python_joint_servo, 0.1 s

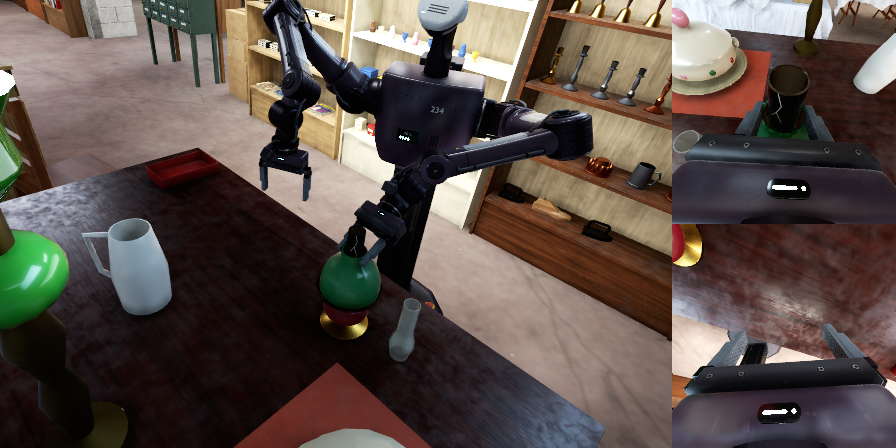R joints -22 138 22 117 -60 34 146, 431 -298 1010, 0 0 -100, 0 -100 0, 110. L joints 110 23 -116 107 -31 -37 138, 606 -48 1012, 78 -37 -50, -43 -90 0, 58. Torso joints 688. Base. Camera 1300 98 1596, -78 -22 -58, -33 94 9
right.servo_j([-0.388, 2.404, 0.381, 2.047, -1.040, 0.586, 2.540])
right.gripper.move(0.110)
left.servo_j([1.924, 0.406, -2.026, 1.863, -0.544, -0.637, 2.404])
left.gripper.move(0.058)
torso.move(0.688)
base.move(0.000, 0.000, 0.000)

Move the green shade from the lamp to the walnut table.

right.servo_j([-0.386, 2.402, 0.380, 2.049, -1.040, 0.585, 2.540])
left.servo_j([1.977, 0.412, -1.993, 1.874, -0.609, -0.597, 2.450])
left.gripper.move(0.051)
